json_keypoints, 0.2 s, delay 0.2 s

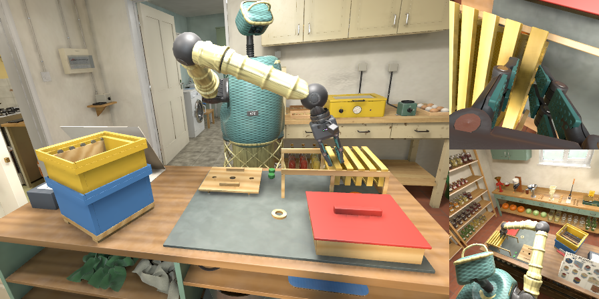R 674 274 145, 5 33 -94, -12 -93 -34, 27. Base. Camera 1518 -21 497, -94 -10 -34, -8 99 -7
{"arm": {"points": [668.5, 233.8, 258.3, 677.0, 295.8, 153.3, 671.6, 252.0, 137.4]}, "base": [0.0, 0.0, 0.000]}

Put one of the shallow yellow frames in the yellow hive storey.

{"arm": {"points": [668.4, 233.6, 257.9, 676.8, 292.9, 151.3, 671.4, 248.7, 136.6]}}
